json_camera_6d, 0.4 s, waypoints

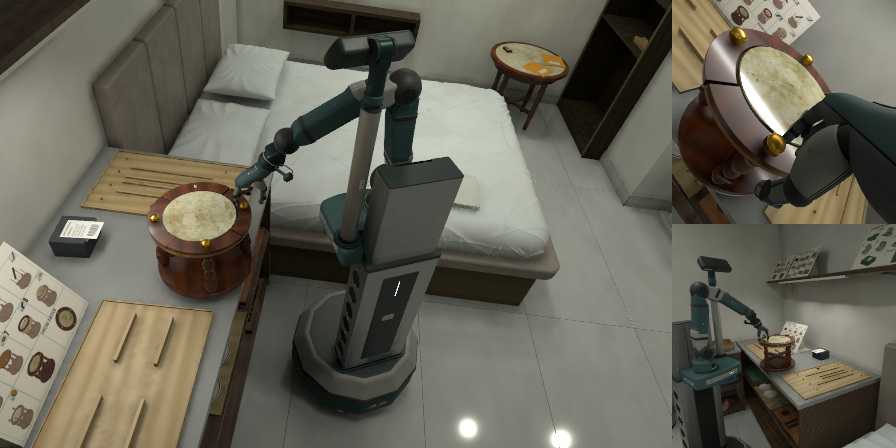R -264 -69 1452, -9 70 71, -97 9 -22, 35, tips 15 14 124, 14 84 125, 6 44 74. Base. Camera 2048, 11 -70 -71
{"arm": {"position": [-0.264, -0.069, 1.452], "rotation": [0.219, 0.709, -0.671, -0.972, 0.095, -0.216], "gripper": 0.035, "thumb": [0.015, 0.014, 0.124], "index": [0.014, 0.084, 0.125], "middle": [0.006, 0.044, 0.074]}, "base": [0.000, 0.000, 0.000]}

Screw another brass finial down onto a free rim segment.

{"arm": {"position": [-0.255, -0.075, 1.459], "rotation": [0.204, 0.709, -0.675, -0.975, 0.084, -0.206], "gripper": 0.030, "thumb": [0.015, 0.015, 0.124], "index": [0.016, 0.073, 0.125], "middle": [0.006, 0.044, 0.073]}, "base": [0.000, 0.000, 0.000]}
